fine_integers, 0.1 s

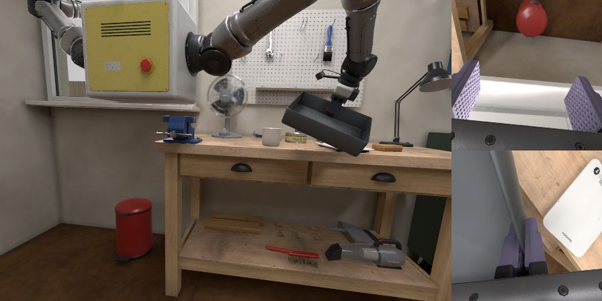R 223 -651 1054, 50 23 -84, 84 -38 39, 3. L 416 417 1325, 0 0 -100, 0 100 0, 94. Base. Camera -631 -401 998, 97 18 -15, 19 -98 4
22296,-65148,105442,23796,16785,8515,272,41575,41725,132506,17,-31413,-12,9400,0,0,0

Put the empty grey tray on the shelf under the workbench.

22468,-63436,100566,24490,17497,6152,12,41590,41714,132510,16,-31419,-1,9400,-3,14,-2
